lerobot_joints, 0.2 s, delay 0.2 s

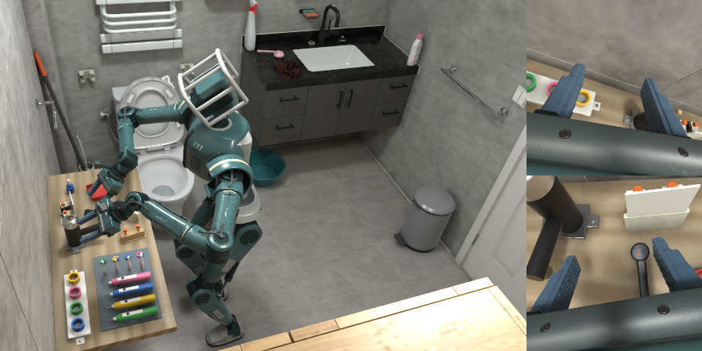R joints 74 27 -85 114 -147 79 73, 510 -18 105, 69 18 -70, 26 -97 1, 78. L joints 94 71 -84 120 51 -57 -110, 553 284 259, 85 -9 -52, 3 -97 22, 60. Torso joints 410. Base. Camera 467 1479 1492, -30 -70 -65, -94 33 9
{"right_j1.pos": 73.6, "right_j2.pos": 27.1, "right_j3.pos": -84.6, "right_j4.pos": 113.7, "right_j5.pos": -147.3, "right_j6.pos": 79.3, "right_j7.pos": 73.0, "right_grip.pos": 71, "left_j1.pos": 94.1, "left_j2.pos": 71.2, "left_j3.pos": -84.5, "left_j4.pos": 120.2, "left_j5.pos": 51.2, "left_j6.pos": -56.6, "left_j7.pos": -110.3, "left_grip.pos": 55, "t1.pos": 410.2, "forward.pos": 0.0, "left.pos": 0.0, "turn_left.pos": 0.0}

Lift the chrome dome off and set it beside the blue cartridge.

{"right_j1.pos": 81.4, "right_j2.pos": 17.2, "right_j3.pos": -79.4, "right_j4.pos": 101.2, "right_j5.pos": -133.5, "right_j6.pos": 79.0, "right_j7.pos": 61.3, "right_grip.pos": 71, "left_j1.pos": 94.6, "left_j2.pos": 70.0, "left_j3.pos": -89.1, "left_j4.pos": 119.8, "left_j5.pos": 59.0, "left_j6.pos": -64.1, "left_j7.pos": -121.0, "left_grip.pos": 55, "t1.pos": 410.2, "forward.pos": -0.1, "left.pos": 0.1, "turn_left.pos": 0.0}
